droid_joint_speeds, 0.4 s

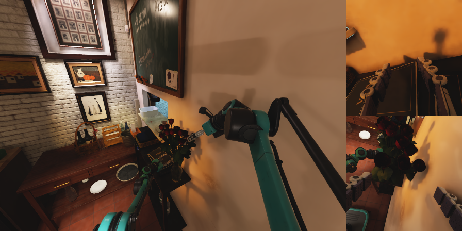R joints 45 -14 68 31 59 123, 431 -420 1480, 68 -5 -73, 2 -100 9, 116. L joints -30 74 121 68 38 91, 762 -406 1073, 41 -88 -23, -90 -34 -28, 54. Torso joints 256. Camera 55 -50 1801, 80 -47 -38, -50 -86 0

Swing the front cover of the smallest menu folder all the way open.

[0.00, 0.00, 0.00, 0.00, 0.00, 0.00, 0.00, 0.00, 0.00, 0.00, 0.00, 0.00, 0.00, 0.54, 0.000]
